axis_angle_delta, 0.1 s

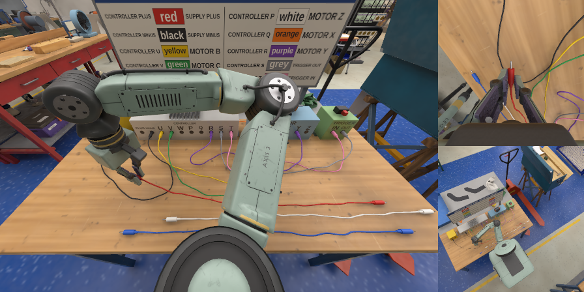R 469 242 111, 1 2 -100, 91 -41 0, 11. Base. Head 0 46. Camera 236 0 478, 69 0 -72, 0 -100 0

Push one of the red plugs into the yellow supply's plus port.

position: 3.0 3.1 0.4; rotation: 0.00 -0.05 -1.00 9.5; gripper: 0.0
base: 0.0 0.0 0.0
head: 0.2 -0.1
